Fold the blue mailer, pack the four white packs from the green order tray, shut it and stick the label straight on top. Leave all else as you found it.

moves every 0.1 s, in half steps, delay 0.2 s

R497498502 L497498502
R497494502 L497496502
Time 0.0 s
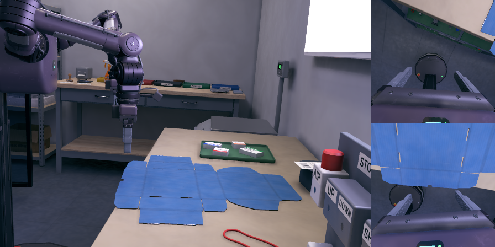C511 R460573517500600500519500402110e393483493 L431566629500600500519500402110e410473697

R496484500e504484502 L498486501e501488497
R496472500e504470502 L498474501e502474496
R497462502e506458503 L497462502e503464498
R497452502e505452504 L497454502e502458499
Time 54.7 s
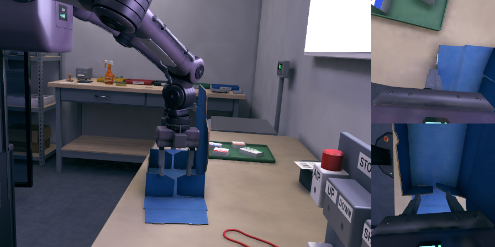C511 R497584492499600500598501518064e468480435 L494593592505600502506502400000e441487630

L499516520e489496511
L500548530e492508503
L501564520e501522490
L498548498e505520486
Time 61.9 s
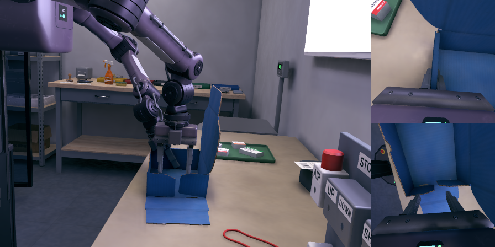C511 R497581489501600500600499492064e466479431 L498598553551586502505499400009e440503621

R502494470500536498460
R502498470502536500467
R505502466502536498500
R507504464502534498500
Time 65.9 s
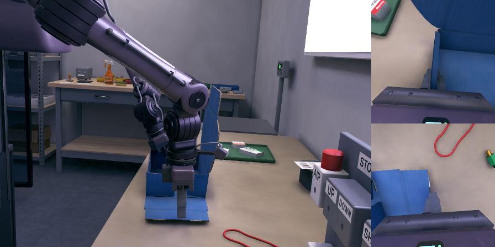C511 R502597451505600500505500400000e450487412 L498598553551586502505499400009e440503621

R499504518
hold
hold
R493494512
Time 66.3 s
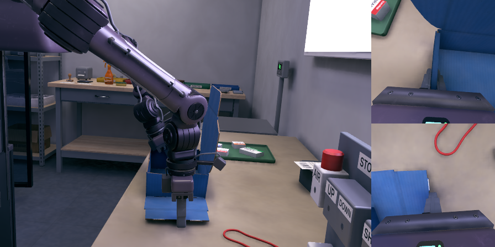C511 R503601451505600499505499400000e451490414 L498598553551586502505500400009e440503621

R489484515502500500500
R491472517
R494466522
R496466528
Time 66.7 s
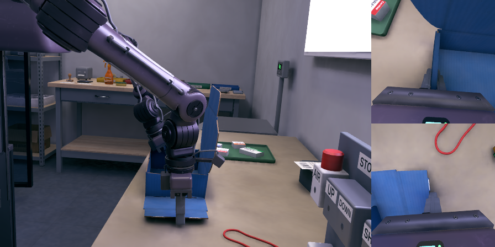C511 R502599452506600499504499400000e450489413 L498598553551586502504500400009e440503621

R495466534504498500540
R495472544512498497540
R494480552525498494540
R494488558533496492540
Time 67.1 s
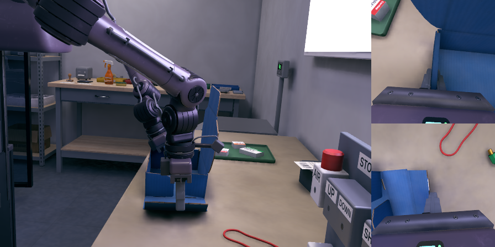C511 R502591456507600501504501400000e450487411 L498598553551586502504500400009e440503621

R496494554531494490540e476498478
R500478552533494488530
R500466554533494488500
R499468562533494490500 L500522506
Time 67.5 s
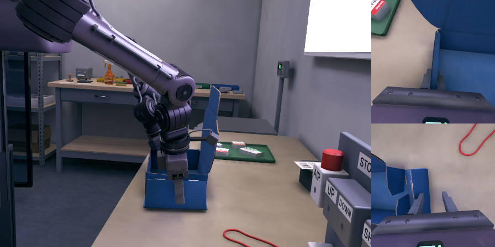C511 R501588467513596523508523403053e445486406 L498598553551586502505500400009e440503621

R499478572531494492500
R492494580527494492500
R484504585523494492500
R484502575514496495500
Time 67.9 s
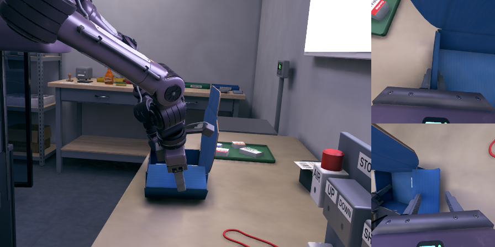C511 R501582481519587546514544411061e440486403 L498598553551586502505500400009e440503621

R492498560504498498500e519512519
R497506536494502496500
R501514516489504491492
R502526502483506487500
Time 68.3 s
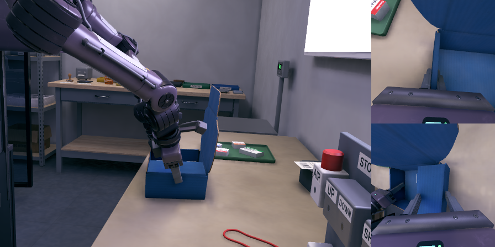C511 R498582495521582553518550415062e441491406 L498598553551586502505500400009e440503621

R504530496477508484480
R507530492475508482500
R509528491475510482490
R509528489473512484486
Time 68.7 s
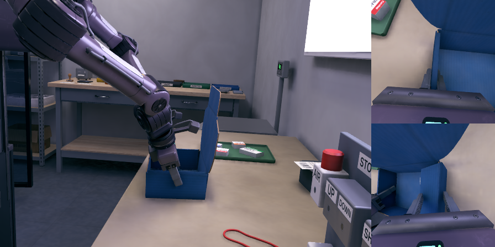C511 R499587496532586540518536408044e443493409 L498598553551586502505500400009e440503621

R509522487471514484473
R507516488473514484500e516516525
R509518489477512486490e516514527 Le511500491
R511520489481512491491
